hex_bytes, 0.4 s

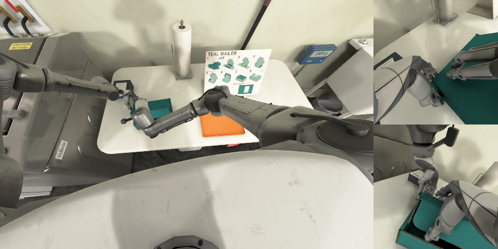R -279 651 404, -24 95 17, -17 -22 96, 101, tips 9 -9 133, 25 111 135, 6 106 137, -11 106 133. L -340 684 469, 20 92 -33, -19 -30 -94, 58, tips 12 -14 135, 25 -87 136, 6 -89 135, -11 -89 131. Base. Head -13 64. Camera 1506, 0 90 44, 100 0 0

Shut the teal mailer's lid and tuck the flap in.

8067F97FB7D97F77F90638008008008008008007FF8557F47F88497F280080080080080080094D8018017F28027F47FA800800800800800800800800800800800
